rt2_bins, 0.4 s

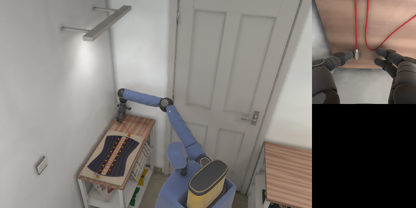R 1053 -246 19, 12 10 -99, -48 87 4, 60, tips 0 -42 167, 15 41 169, -15 40 169. Base. Camera -626 909 1678, 58 -56 -59, -69 -72 1

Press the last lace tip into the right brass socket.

0 123 136 126 128 128 128 155 128 128 128 128 128 128 128 128 128 128 128 128
